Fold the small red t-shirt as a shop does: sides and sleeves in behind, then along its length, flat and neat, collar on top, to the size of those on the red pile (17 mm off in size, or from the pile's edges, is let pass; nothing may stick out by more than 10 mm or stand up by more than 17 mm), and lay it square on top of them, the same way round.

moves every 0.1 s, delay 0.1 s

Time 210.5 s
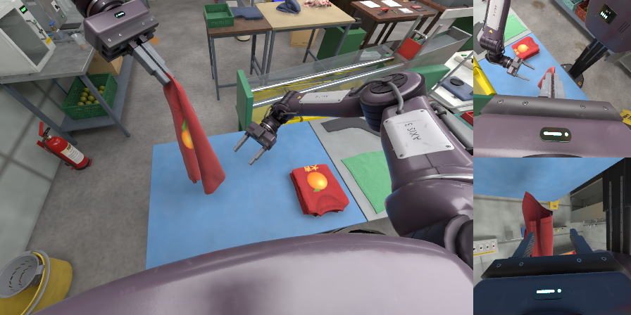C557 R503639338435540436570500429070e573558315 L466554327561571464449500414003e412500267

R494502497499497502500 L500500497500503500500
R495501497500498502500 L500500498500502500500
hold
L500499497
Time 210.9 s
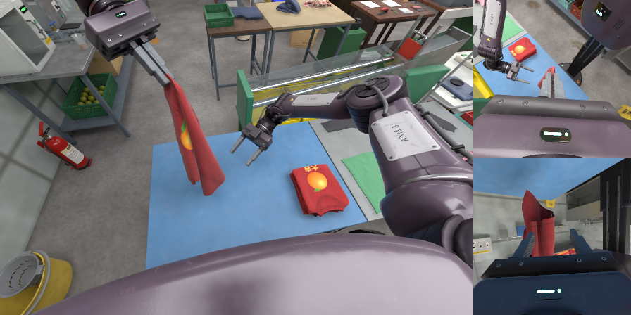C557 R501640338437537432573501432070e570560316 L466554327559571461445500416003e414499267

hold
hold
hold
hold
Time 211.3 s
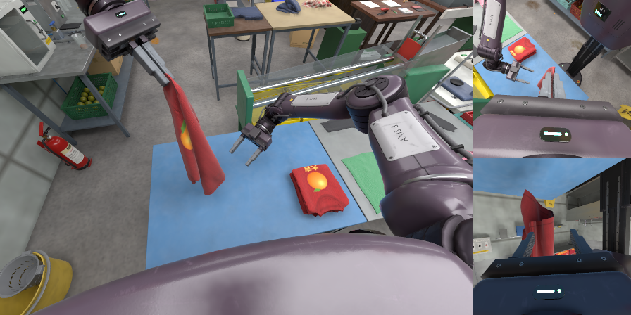C557 R501640338436538433573501432070e570560316 L466554327559571461446500416003e414499267

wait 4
R500499498500499499505 L500500497500501500500
R500498498500498499500
R500498499501498500500 L501499496501502500500
R500498498501498500500 L501499495501504500500
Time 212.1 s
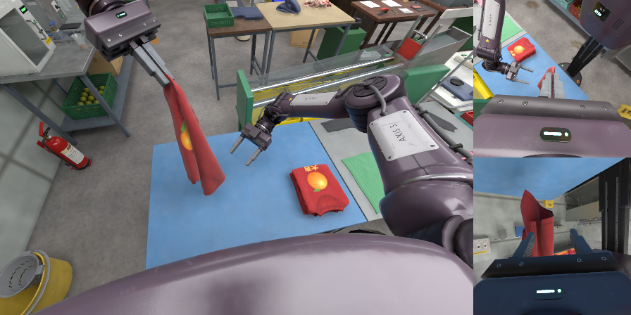C557 R501640338438538431574500433070e568559316 L466554326559571461445500417003e415499267

R500498497501497499500 L501499494500505500500
R500498497501497499500 L502499494500506500500
R500498497502497499500 L502500493501507500500
R500497496502496499500 L502500492501508501500
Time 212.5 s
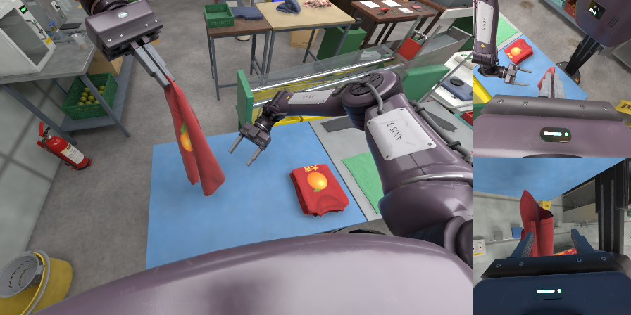C557 R501639337441540430577500436075e567557317 L467554325555571457438500422003e418497267

R498497495502496499500 L502499491500508501500
R498498494502496499500 L503500491501509500500
R497497494502495499500 L503500491501509500500
R497497494501495499500 L502499491500509501500
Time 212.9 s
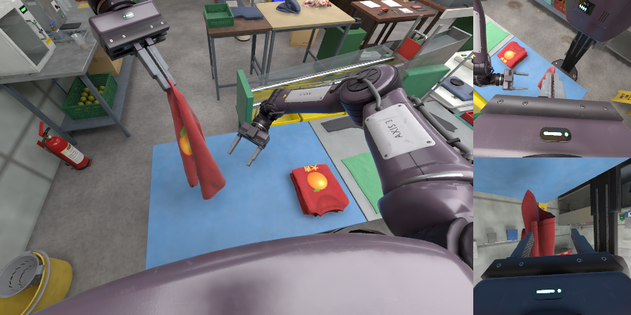C557 R500639336446543427581501441075e564555318 L468554322549572451428501430003e423495266

R496498493501495498500 L503499491500510501500e511498501
R496498493502495498500 L503500491501510500500e509498501
R495498492502496499500 L502499490501509500500
R494498491502496499500 L502499490501509500500
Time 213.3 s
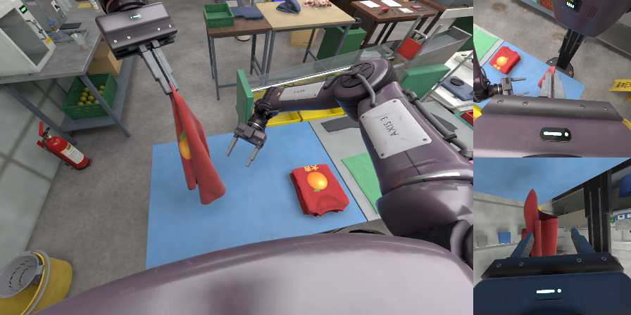C557 R498638334453546424585500448075e560552318 L469554319540573445419500441003e427492265

R495498491502496499500 L503500491501509501500
R494498492502496499500 L502499493500508501500
R494499492501496499500 L502499493500507500500
R494499492501496499500 L502500494501506500500
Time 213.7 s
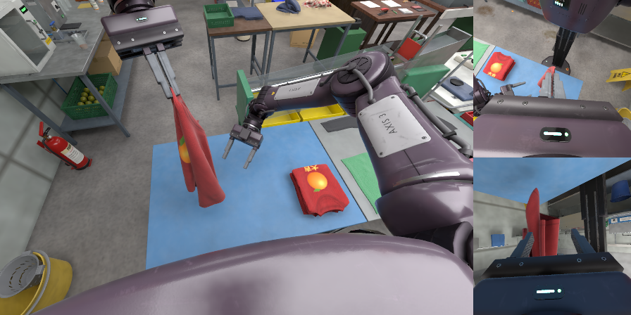C557 R496638331458548423588501453075e557550319 L470554316532574441412500452003e431491264

R495498493501497499500 L501500494501505500500
R495498493501498499500 L500499495500504500500
R496499494501498500500 L500499496500503500500
R497499495
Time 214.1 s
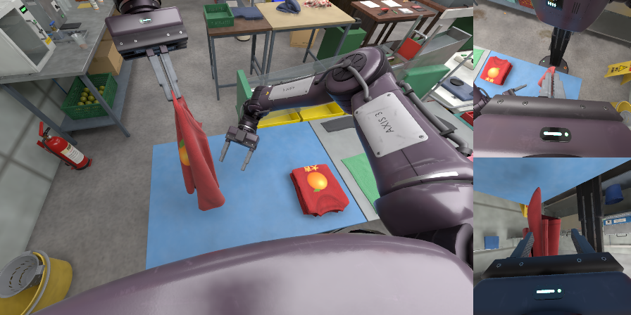C557 R494637328462550422590500457075e555549319 L471554314528574439409500459003e433490264

hold
L500499498
hold
hold
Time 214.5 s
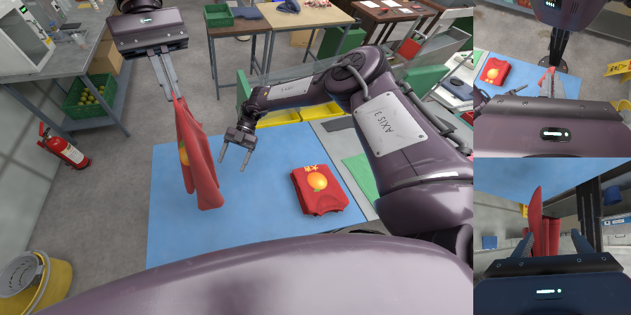C557 R493637328463550422591501458075e555549319 L471554314527574439409500459003e433490264

hold
hold
R500500498
hold
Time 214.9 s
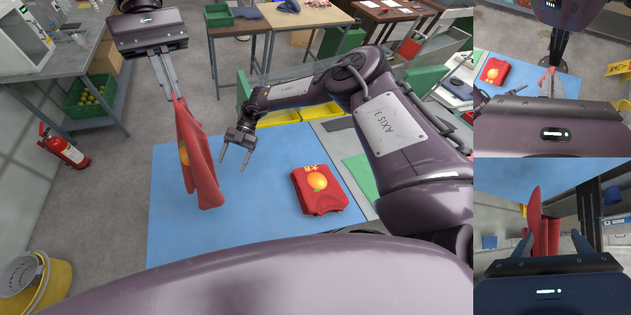C557 R493637327463550422591500458075e555549319 L471554314527574439409500459003e433490264

R500499498
hold
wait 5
R498500495501500499475
R496501492
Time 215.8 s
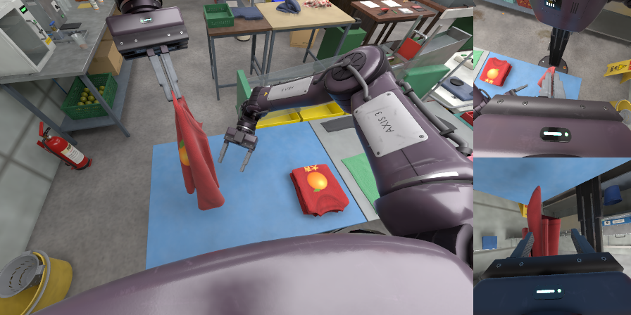C557 R493638327463550422591500458075e555548319 L471554314527574439409500459003e433490264

R494503490500500500500
R492504488
R491505485
R491506484
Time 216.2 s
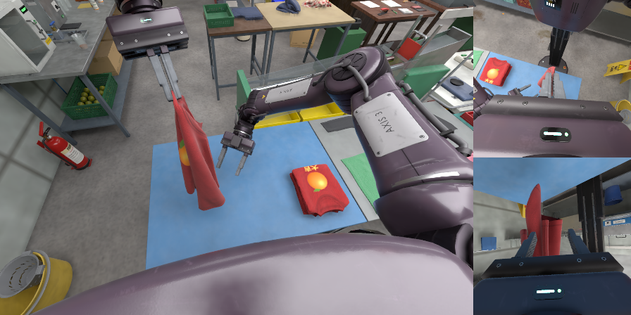C557 R490640322463550422591500458050e555549319 L471554314527574439409500459003e433490264

R490507483
R490507482
R491508482
R492508483
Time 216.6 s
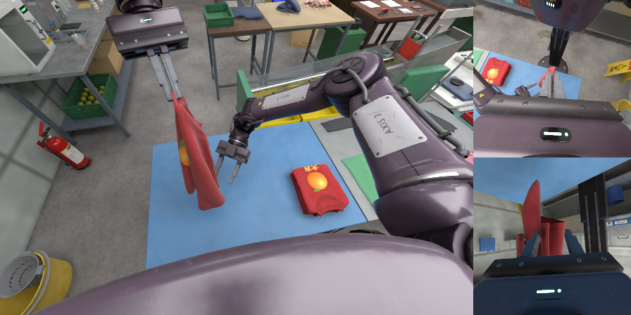C557 R486643315463550422591500458050e555552319 L471554314527574439409500459003e433490264

R492507485
R494506486
R495505488
R497504492500500500485
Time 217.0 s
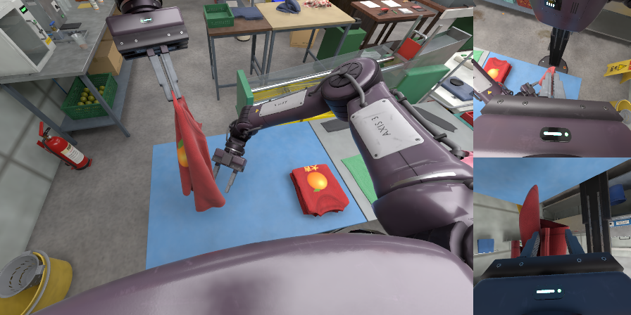C557 R483646309463550422591500458050e555554319 L471554314527574439409500459003e433490264

R500502495
R502500496500500500470
R503499497
R502499498501500500470
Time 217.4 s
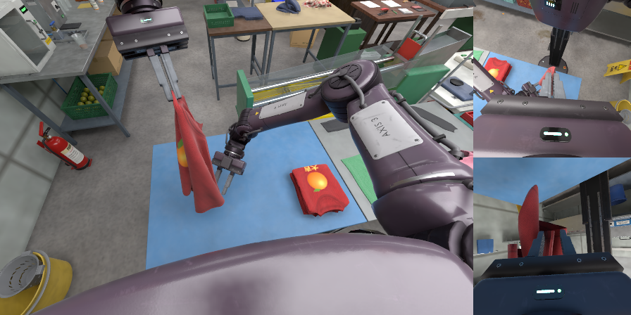C557 R483647308463550421591500458020e556554319 L471554314527574439409500459003e433490264

R502499498
R502499498500500500500
hold
hold
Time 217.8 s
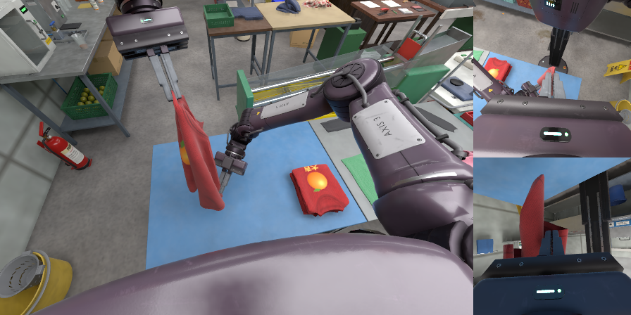C557 R484647308463550422591500458002e556554319 L471554314527574439409500459003e433490264

hold
hold
hold
hold
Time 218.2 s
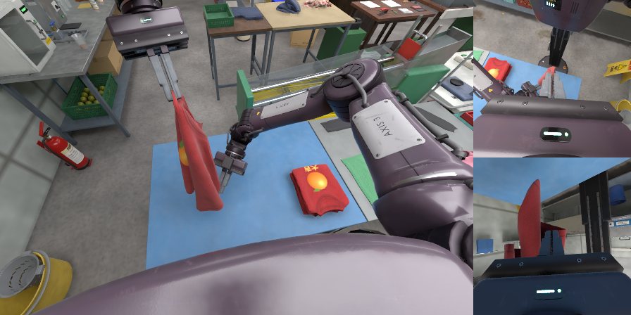C557 R484647308463550422591500458002e556554319 L471554314527574439409500459003e433490264

hold
hold
R502498499500501499500 L499500497500499500500
R504496499501502499500 L498500497500497500500
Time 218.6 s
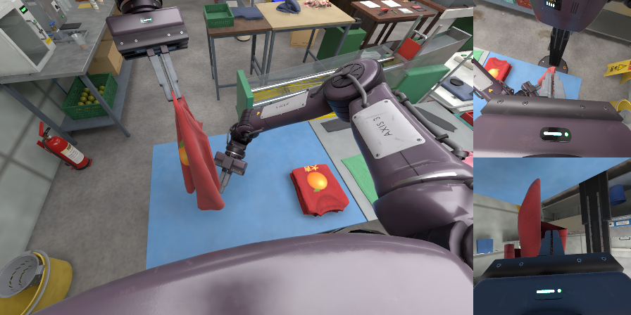C557 R484647308463550422590500457002e557553319 L471554314528574439409500458003e433490264

R506496498501503499500 L497499496500495500500
R507497498501504498500 L497500495500495500500
R508497498501504498500 L496501495500495500500
R509497499501504498500 L496500495500494501500
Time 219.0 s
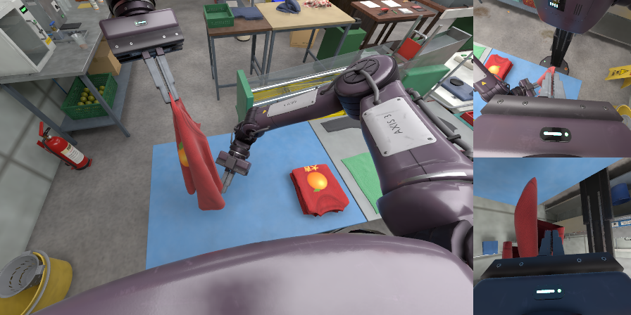C557 R487645307460552425588498452002e563551318 L470554313532574441413500451003e429490262

R511497499501504498500 L496501495500493501500
R512496499501504498500e516500497 L495502494499493500500
R514496499502505498500 L494502494499493500500
R515495499502505497500 L495502494500493500500
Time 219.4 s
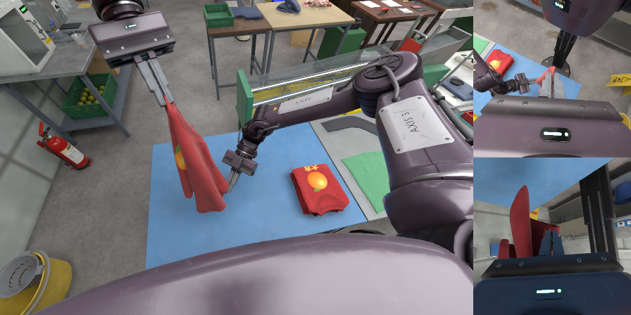C557 R492643308457555429584497446002e571549317 L467554311538574444418499442003e423490260

R516494499501505497500e519499495 L495502493500492501500
R518494499501505497500e521501493 L493503492500492501500
R519493500501506497500e523498492 L493504493500492500500
R520491501502506497500e525499490 L493505493499491500500
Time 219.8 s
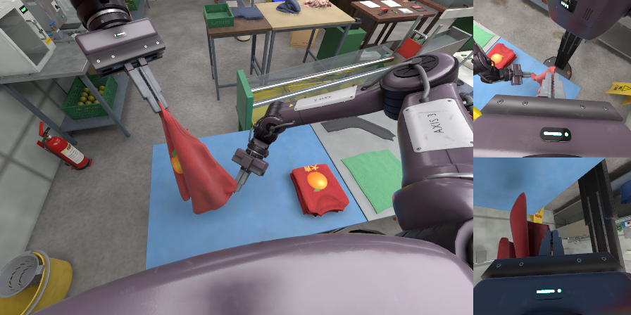C557 R500641308453559434579494439002e582548313 L465556309544574450426498433003e414491257

R522489500502506497500e525495488 L493505493499490501500
R523488500501506497500e524495487 L493506493500490501500
R524487501501506497500e526498486 L492507492500491500500
R525484502502506497500 L492506492500490500500
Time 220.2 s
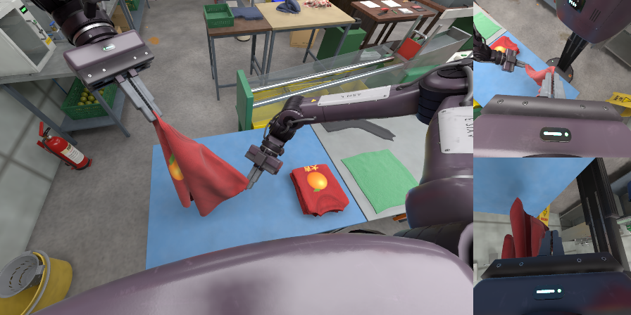C557 R511636309450562440573493432002e595547306 L462560306550574456437497422003e403496254

R524482501502506497500 L492507492500490501500
R524481501502506497500 L492508491500490501500
R524479502502507497500 L492508491500490500500
R522477501501507497500 L492508492499490500500
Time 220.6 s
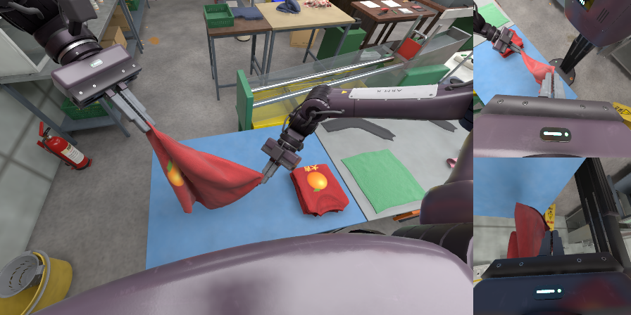C557 R522628311447567448565492424002e606543296 L458563303556575464450496414003e391503248

R520475501501506496500e519500480 L492509492499490501500
R520475502502506496500e516499480 L491510492500489501500
R518474501502506497500 L491510492500489500500
R514474500501506497500 L492509492500490500500
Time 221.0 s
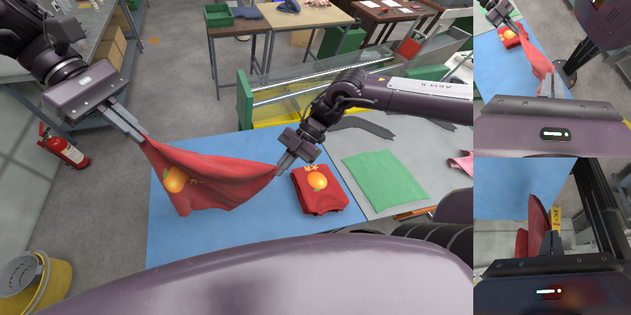C557 R531617312446571455557491418002e615542286 L454568300561575473465495407003e382511242

R512475499501507497500 L492510492500490501500
R511474500502507497500 L492510492500490501500
R509476500502506497500 L492510492499491500500
R506477499501506497500 L492511493499491500500
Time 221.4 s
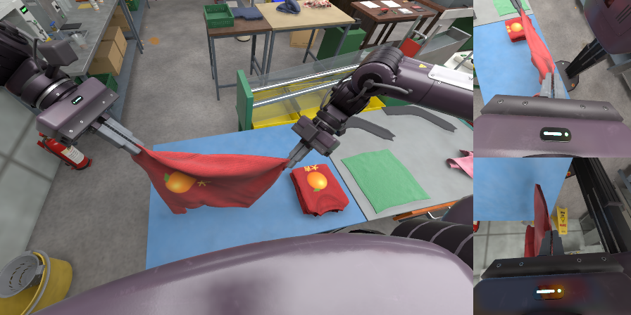C557 R536606312445575462547491412002e620543278 L451572297564575482479494402003e376519235

R504479499501506497500 L493511493500491501500
R503480498502505497500 L493510493500491501500
R502482498502505497500 L493509493500491501500
R501484497501506497500 L493509493500491501500
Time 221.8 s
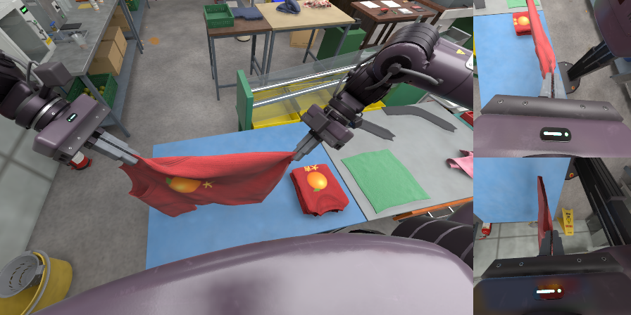C557 R537597312445578469539491408002e622543274 L448577295565576491493494400003e372526228

R500485497501506498500 L494509494500492500500
R499486497502505498500 L495509494500492500500e495517489
R498488498501505498500 L495509494499492501500e495516490
R498490498501505498500 L495508495499493501500
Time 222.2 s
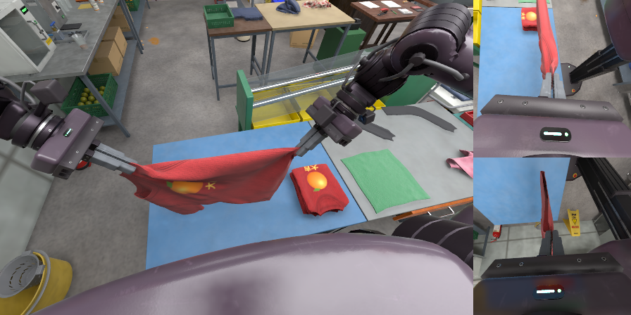C557 R537591312446580475531492405002e623544272 L446582293565576498505493400003e370533222

R499491497501504498500 L495507496500494501500
R499492497501504498500 L496506495500494500500
R498493497501504498500 L496505495500494500500
R498494497501503498500 L496505496500494501500
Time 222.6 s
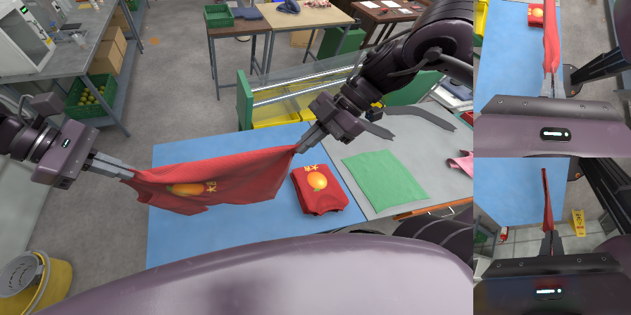C557 R536588311447582480525492403002e623544270 L444585291565576504514493401003e369538217

R499495498501503499500 L497504497500494501500
R499496498501503499500 L498504497500496500500
L499502498500498500500
hold
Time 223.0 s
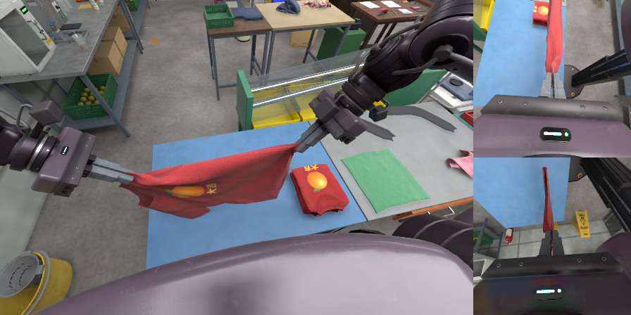C557 R536586310448584483521493402002e624544270 L443586291564576508520493402003e369541215

hold
hold
hold
R501500499
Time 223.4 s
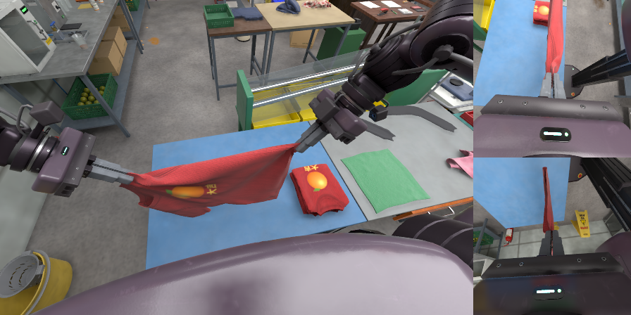C557 R536587310448584483521493403002e624544270 L443586291564576508520493402003e369541214

hold
hold
hold
hold
hold
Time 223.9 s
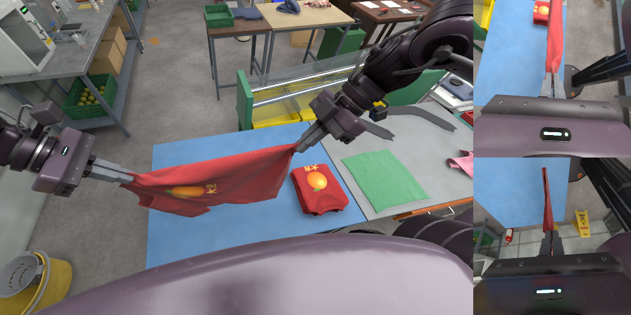C557 R536587311448584483521493403002e624544270 L443586291564576508520493402003e369541214

hold
hold
hold
R500505501 L499506500
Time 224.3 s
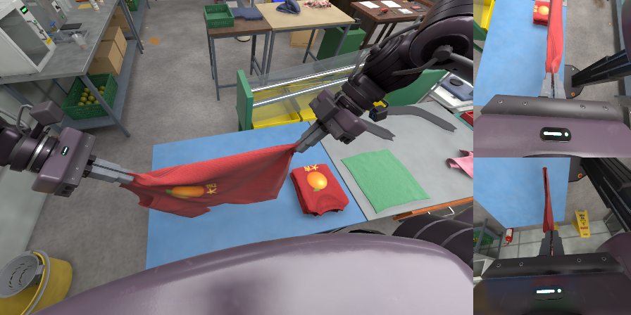C557 R536587311448584483521493403002e624544270 L443586291564576508520493402003e369541214

R500512502 L499512502
R499516504 L499516504
R499517506 L498518505
R499518507 L498519507500499501500
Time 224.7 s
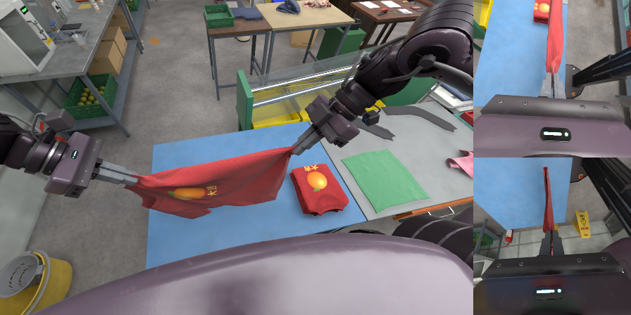C557 R535593313448583482521493403002e623544271 L442593293564576508520493402003e369541216

R498519509 L498519508
R498520512501501499500e496493509 L497520511
R498520514 L496520514500500501500e500498518
R497520518501500499500 L495521517500500502500e501498522
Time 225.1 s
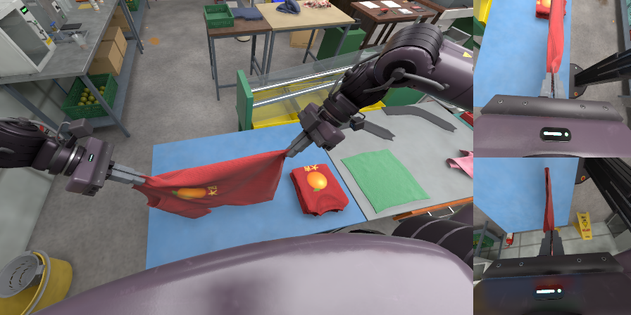C557 R534603318448584483521493402002e621543275 L441603298563577507520493402003e369540222

R496521521501500498500 L495521521e502496525
R495520524501500497500 L495520524500500503500
R495519525501500497500 L494520525499500504500
R495519527501500497500 L493518527500499504500
